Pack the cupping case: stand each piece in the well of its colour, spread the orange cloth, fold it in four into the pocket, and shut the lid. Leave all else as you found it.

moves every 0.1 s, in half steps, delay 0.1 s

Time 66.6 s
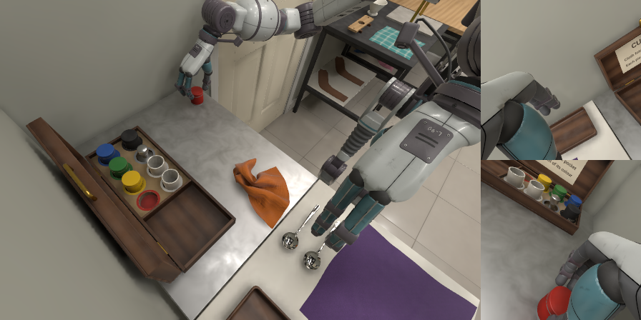C556 R475656424500600500426500433044t521525653i530589655m506590654e582628508 L549585289499600500569500573119t522514652i530370654m506370654e667563257

Rt500499500i500499500m500499500
Rt500505499i500497499m500499499
Rt501511498i500494498m500498499
Rt501515497i500492498m500496499
hold
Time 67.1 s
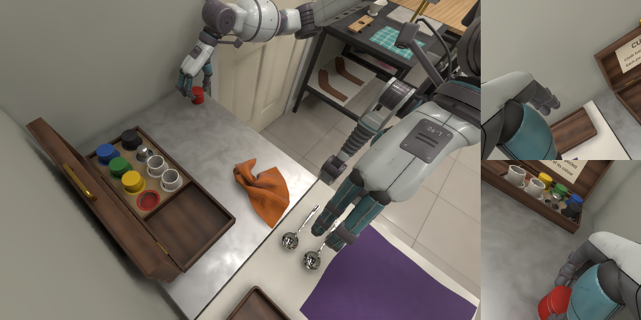C556 R475656424500600500426500433041t521527653i530587654m506589654e582628508 L549585289500600500569500573119t522514652i530370654m506370654e667563257

R500488500501498502500t501514498i500491499m500495499
R500466500i499491498
R500438496
R499412489499498498500t501511498i499492498
R494410469t501513498
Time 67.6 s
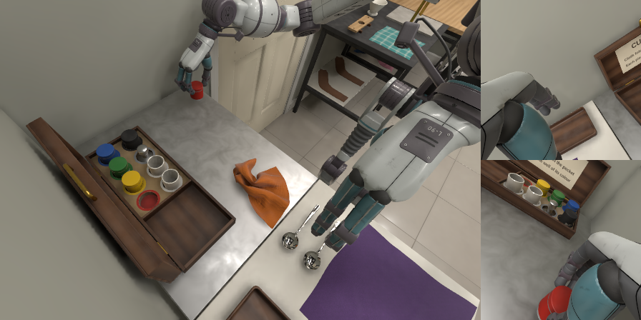C556 R475646423499600500427500432040t521527653i530586654m505588654e578625509 L549585289499600500569500573119t522514652i530370654m506370654e667563257

R484432435500498500500t501514497i500492498
R477466407500498500500e430490450
R474488393500498500500e432498437
R473496391500498500500e437500430
R475498390
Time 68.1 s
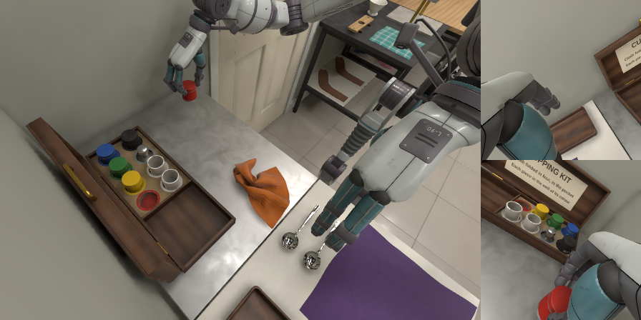C556 R470636401500600501428500431040t521527653i530586654m505589654e561622497 L549585288500600500569500573119t522514652i530370654m506370654e667563257

R475498390498498501500
R477502391498498501500
R476502389498496501500
R475502390
R475502390
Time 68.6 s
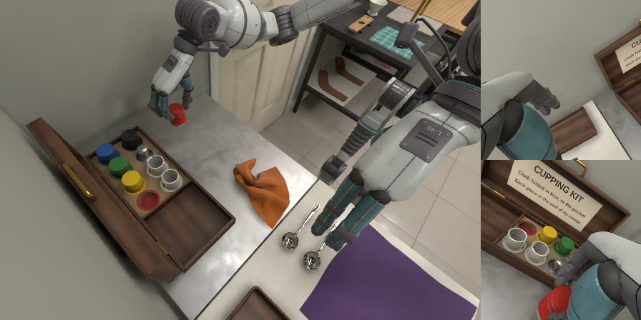C556 R464636374500600501429500429040t521527653i530586654m505589654e548622476 L549585289500600500569500573119t522514652i530370654m506370654e667563257

R476502389498498501500
R476500389e472504394
R476502389498498501500
R476504389498498501500
R474500389
